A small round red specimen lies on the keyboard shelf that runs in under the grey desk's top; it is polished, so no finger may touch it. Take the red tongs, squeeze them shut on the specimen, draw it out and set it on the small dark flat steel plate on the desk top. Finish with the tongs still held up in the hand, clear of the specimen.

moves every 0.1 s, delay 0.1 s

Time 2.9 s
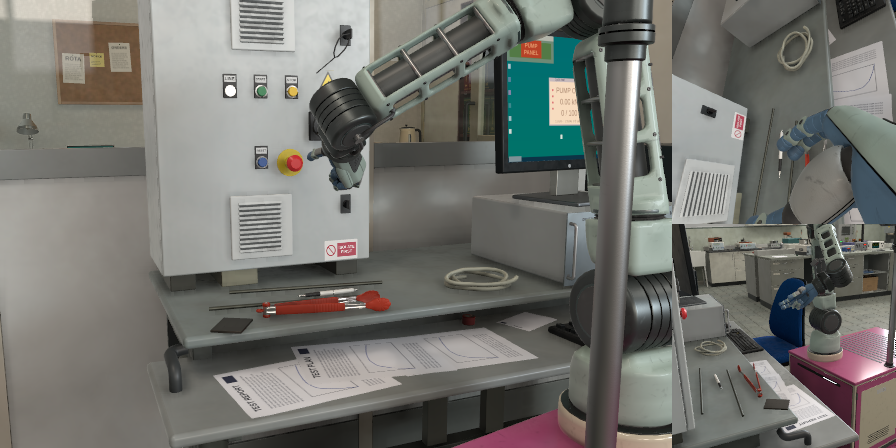C509 R497519536445524580575556535060t513503604i520575605m505575605r492534555l482533550e597453496

R493517517491515500500
R493518516491515500500
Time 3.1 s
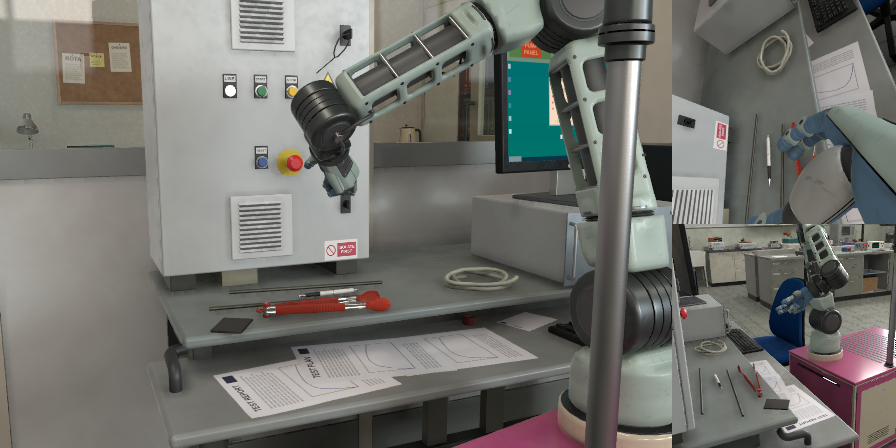C509 R496524540455531584578559521060t513503604i520575605m505575605r492534555l482533550e590456507

R493519516490515499500
R494519516490515499500
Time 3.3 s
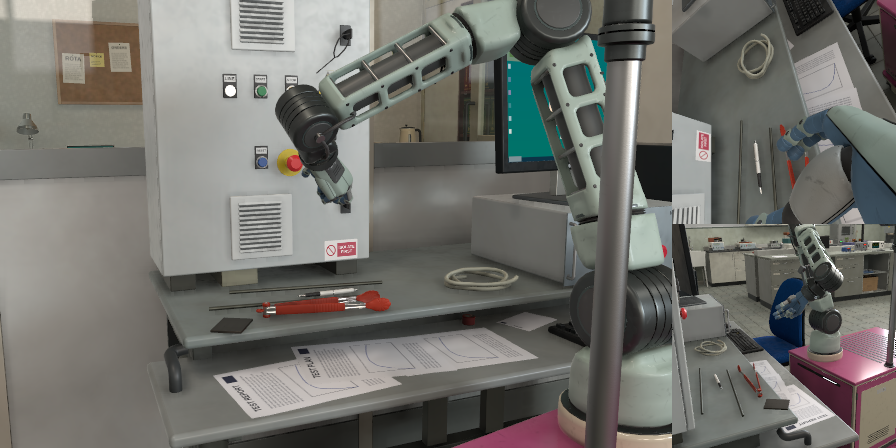C509 R494528543465537586580560507060t513503604i520575605m505575605r492534555l482533550e584460515

R494519515490515499500
R494520514489515499500
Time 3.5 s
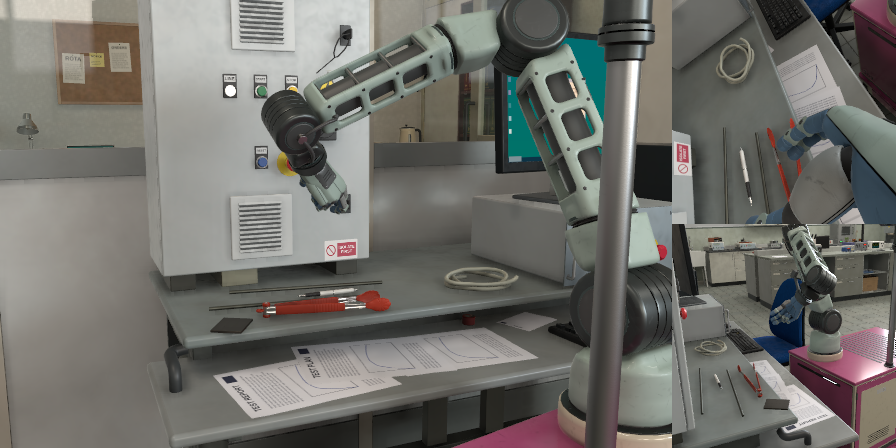C509 R493533547475544586581559493060t513503604i520575605m505575605r492534555l482533550e579463522

R494521515489515499500
R494520514490514498500
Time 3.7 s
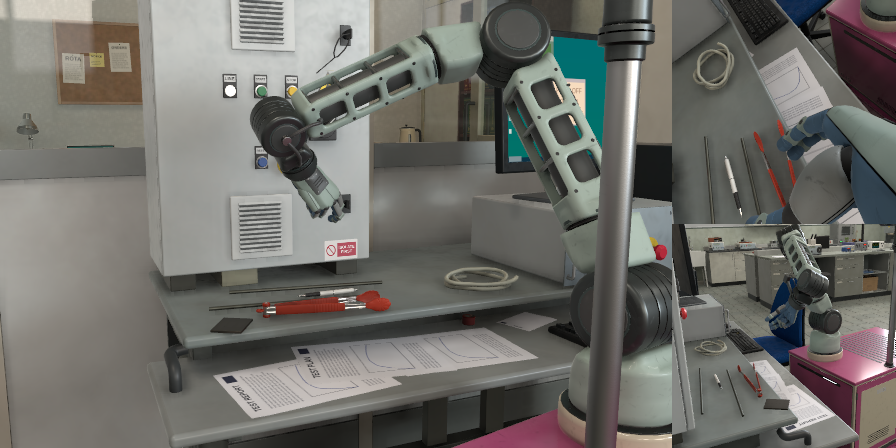C509 R492538551486552584580557479060t513503604i520575605m505575605r492534555l482533550e574467527

R495521514490514498500
R496521513490515498500e483523526
